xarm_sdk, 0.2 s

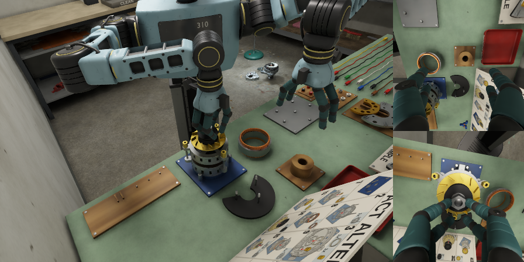R 400 14 168, 0 0 -100, -63 77 0, 20, tips 19 -18 132, 19 19 132, -19 16 131, -19 -15 131. L 432 244 219, 0 0 -100, 87 48 0, 108, tips 19 62 131, 19 -62 132, -19 -62 132, -19 62 131. Base. Camera 917 -51 611, -76 3 -65, 11 99 -9
right.set_servo_cartesian([400.1, 13.5, 168.3, -179.9, -0.2, -140.7])
right.set_gripper_position(155)
right.move_thumb(18.9, -18.0, 132.2)
right.move_index(18.6, 18.6, 131.9)
right.move_middle(-18.6, 15.5, 131.2)
right.move_ring(-18.6, -15.4, 131.3)
left.set_servo_cartesian([432.1, 244.3, 218.7, -180.0, -0.1, 119.0])
left.set_gripper_position(824)
left.move_thumb(18.6, 62.4, 131.1)
left.move_index(18.6, -62.1, 131.5)
left.move_middle(-18.6, -62.1, 131.5)
left.move_ring(-18.6, 62.4, 131.2)
base.move(0.0, 0.0, 0.0)

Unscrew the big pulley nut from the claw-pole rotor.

right.set_servo_cartesian([400.2, 14.1, 167.9, -180.0, 0.0, -140.9])
right.set_gripper_position(23)
right.move_thumb(18.9, 2.4, 120.0)
right.move_index(18.6, -13.3, 111.7)
right.move_middle(-18.6, -13.0, 112.6)
right.move_ring(-18.6, 13.7, 112.7)
left.set_servo_cartesian([432.0, 244.6, 218.7, -180.1, 0.0, 119.0])
left.set_gripper_position(826)
left.move_thumb(18.5, 62.4, 130.8)
left.move_index(18.6, -62.1, 131.1)
left.move_middle(-18.6, -62.1, 131.1)
left.move_ring(-18.6, 62.2, 131.0)
base.move(-0.3, 0.0, 0.0)
